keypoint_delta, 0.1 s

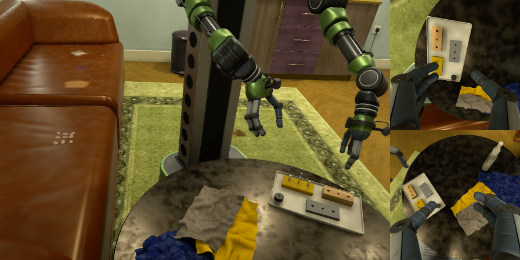R 257 461 783, 35 82 -45, -79 0 -62, 70, tips 0 -44 145, 12 43 146, -12 43 146. L 529 557 799, 1 100 2, -31 2 -95, 62, tips 0 40 145, 12 -39 146, -12 -39 146. Base. Camera 1284, 5 53 85, 100 -9 0

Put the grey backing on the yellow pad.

R500511500504500504497500498t500500500i500500500m500500500 L500511500499501495502501503t500500500i500500500m500500500 B500500500
